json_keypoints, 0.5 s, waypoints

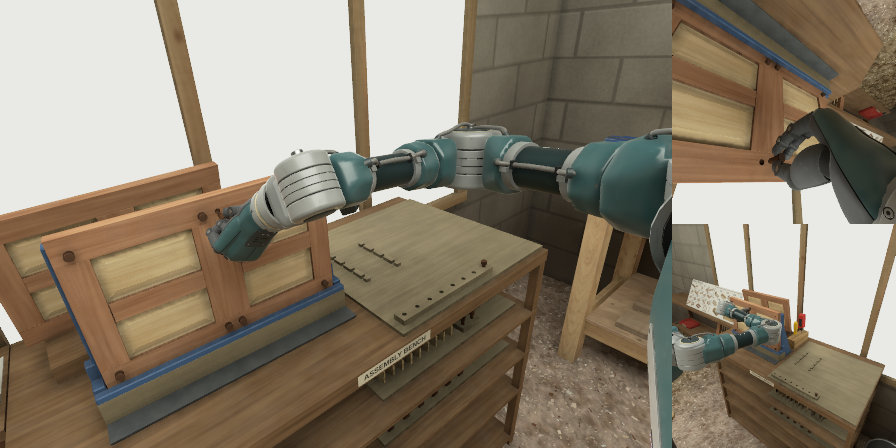R 650 -67 317, 96 -28 4, 15 38 -91, 5, tips 15 37 124, 24 56 125, 7 58 125, -10 43 55, -22 42 51. Base. Camera 174 297 567, 53 -73 -43, -83 -55 -8
{"arm": {"points": [534.9, -34.1, 312.3, 648.2, -71.9, 328.8, 652.0, -62.3, 306.0], "thumb": [15.1, 37.1, 123.9], "index": [24.2, 56.0, 125.2], "middle": [6.7, 58.1, 124.7], "ring": [-9.9, 43.1, 55.5], "little": [-22.0, 41.7, 50.6]}, "base": [0.0, 0.0, 0.000]}

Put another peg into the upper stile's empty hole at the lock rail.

{"arm": {"points": [537.3, -37.8, 312.2, 651.2, -74.3, 326.2, 654.2, -66.7, 308.0], "thumb": [17.2, 45.1, 121.9], "index": [22.7, 50.5, 123.4], "middle": [5.6, 54.1, 123.6], "ring": [-10.0, 43.3, 55.1], "little": [-21.4, 41.2, 51.2]}, "base": [0.1, -0.1, 0.000]}
